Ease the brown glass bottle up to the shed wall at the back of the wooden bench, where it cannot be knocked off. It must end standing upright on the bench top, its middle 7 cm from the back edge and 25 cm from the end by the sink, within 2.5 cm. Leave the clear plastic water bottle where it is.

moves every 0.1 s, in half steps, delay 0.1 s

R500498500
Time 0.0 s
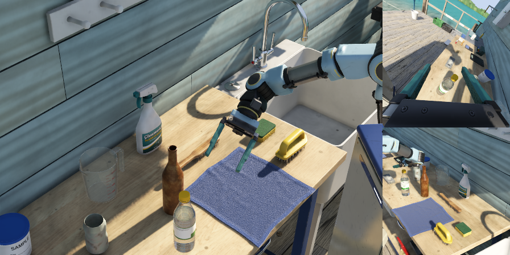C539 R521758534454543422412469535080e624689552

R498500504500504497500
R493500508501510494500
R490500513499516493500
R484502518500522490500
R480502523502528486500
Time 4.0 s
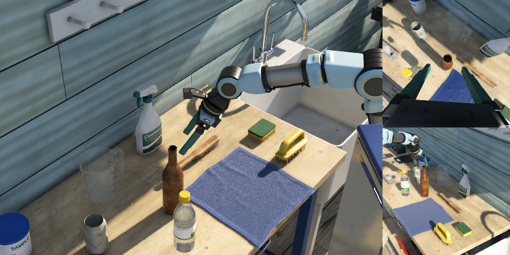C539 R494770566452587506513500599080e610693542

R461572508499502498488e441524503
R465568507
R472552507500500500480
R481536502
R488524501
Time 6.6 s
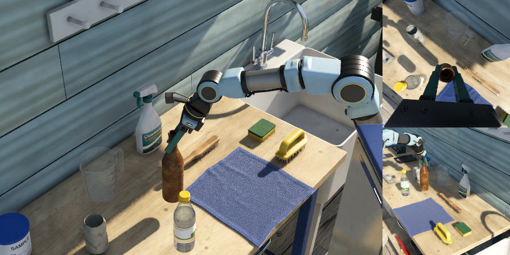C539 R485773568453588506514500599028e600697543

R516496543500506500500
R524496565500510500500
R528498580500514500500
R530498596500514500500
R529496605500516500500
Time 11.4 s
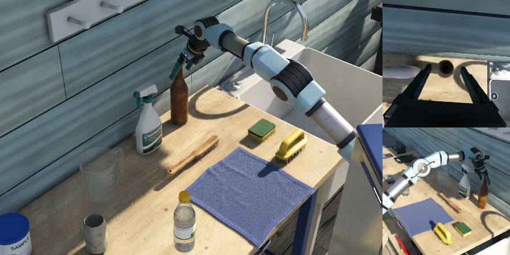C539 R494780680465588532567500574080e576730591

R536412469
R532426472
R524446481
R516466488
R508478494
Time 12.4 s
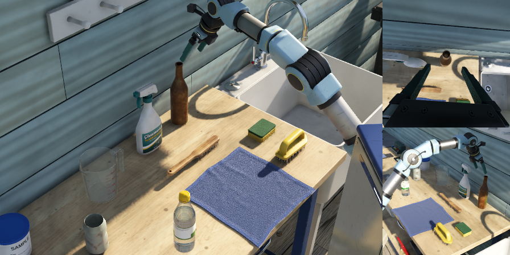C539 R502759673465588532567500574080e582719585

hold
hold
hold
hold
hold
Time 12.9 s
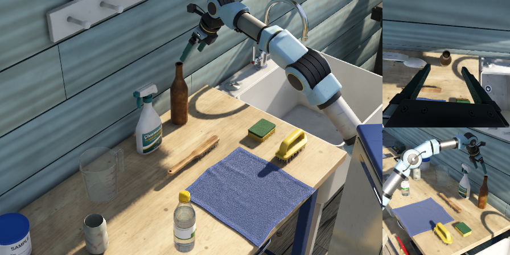C539 R502759673465588532567500574080e582719585

done
